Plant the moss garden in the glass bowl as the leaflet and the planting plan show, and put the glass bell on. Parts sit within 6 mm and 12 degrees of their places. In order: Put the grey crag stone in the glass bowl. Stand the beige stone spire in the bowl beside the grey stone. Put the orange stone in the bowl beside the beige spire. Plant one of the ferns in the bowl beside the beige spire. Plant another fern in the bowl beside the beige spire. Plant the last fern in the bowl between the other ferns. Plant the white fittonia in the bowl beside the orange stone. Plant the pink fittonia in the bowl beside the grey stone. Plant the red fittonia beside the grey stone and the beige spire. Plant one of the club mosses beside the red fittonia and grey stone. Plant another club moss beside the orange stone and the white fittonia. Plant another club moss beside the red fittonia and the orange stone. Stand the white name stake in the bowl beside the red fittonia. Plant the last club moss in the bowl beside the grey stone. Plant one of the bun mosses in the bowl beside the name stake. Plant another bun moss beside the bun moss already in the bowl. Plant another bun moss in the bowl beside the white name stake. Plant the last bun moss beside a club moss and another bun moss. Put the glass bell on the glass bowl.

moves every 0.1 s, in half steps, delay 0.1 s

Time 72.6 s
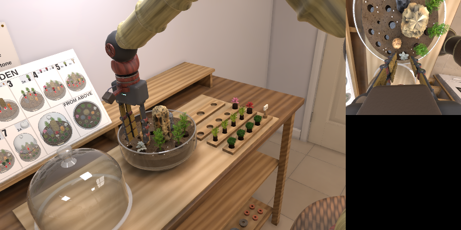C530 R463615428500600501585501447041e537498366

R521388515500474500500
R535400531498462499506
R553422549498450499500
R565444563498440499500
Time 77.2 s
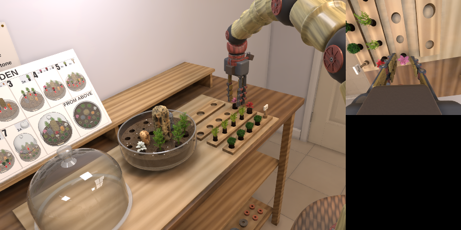C530 R556645516500600500438500579035e570533420

hold
R501494496
R501482496
R500466497500504500500
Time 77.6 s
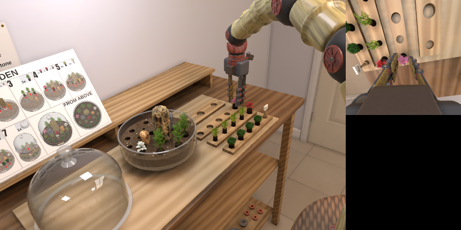C530 R556645516500600500438500579033e570533420

R494448491500518500500
R487438483500534500500
R471434469500558500500
R456438455497576500500
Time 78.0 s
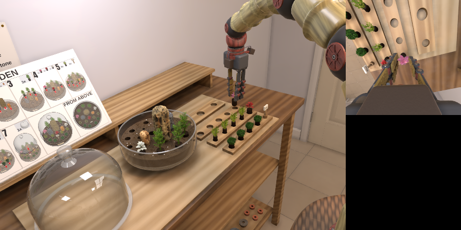C530 R555636515500600501449499586033e570528417

R448446446497586500500
R443454443497588500500
R442460440498588499500
R441462439498588499500
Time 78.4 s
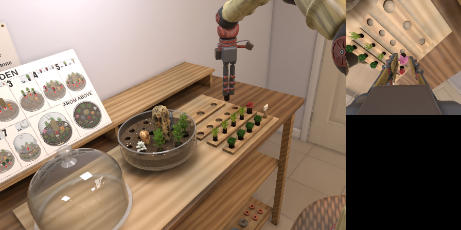C530 R542624503500600501515500599033e565515406

R440466440497590500500
R440470440499590502500
R439474438499588502500
R438474436499588502500
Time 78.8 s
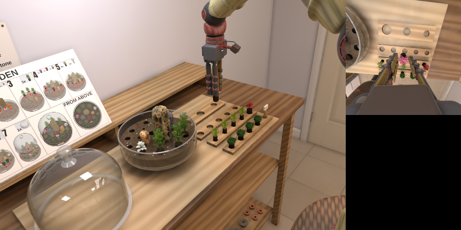C530 R529618491500600501572500570033e560508396

R438474439497590500500
R438478439497590500500
R439484438498590499500
R441486439500590500500
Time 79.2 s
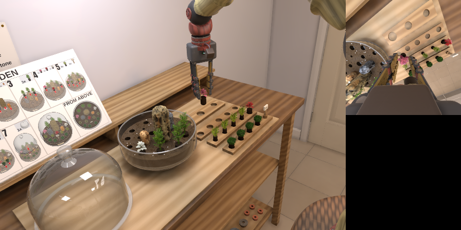C530 R515614478500600500599500512033e555503388

R441488439499592502500
R443492443499590502500
R451502449499584502500
R460508460500574500500
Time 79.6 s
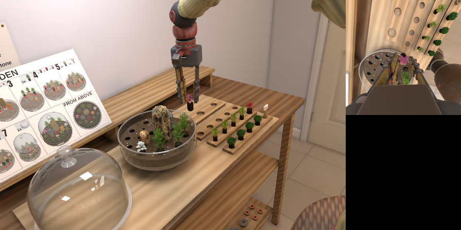C530 R504613468500600500589500455033e552501383

R473516473499554502500
R486520485499536502500
R499522492499518502500
R501516496500506500500
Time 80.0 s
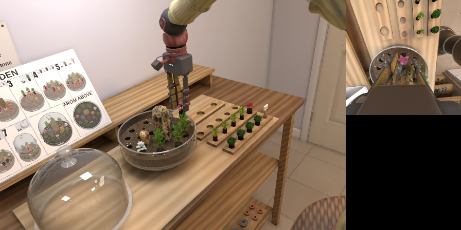C530 R498617462500600500562500421033e549502382

R502508497
hold
hold
hold
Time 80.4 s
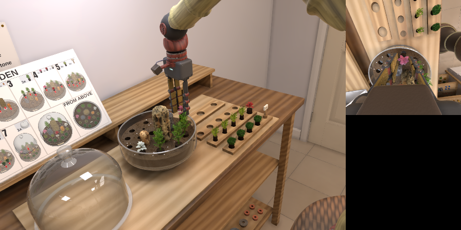C530 R498619462500600500561500421033e549502382

R501508498
R501520498
R502528497
R501524498
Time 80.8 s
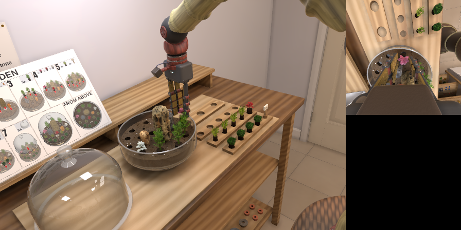C530 R498624462500600500561500421033e548504384

R502520497
R502514497
R502512497
R500508497502500501510
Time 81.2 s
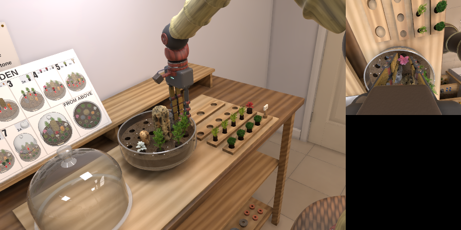C530 R498628462500600500561500421033e547506385

R500504497502500501506
hold
hold
R502498497
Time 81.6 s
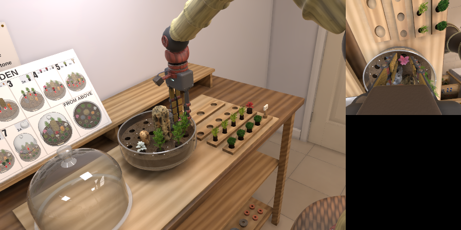C530 R498629462499600500561501421042e547506385

hold
hold
hold
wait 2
R501480498
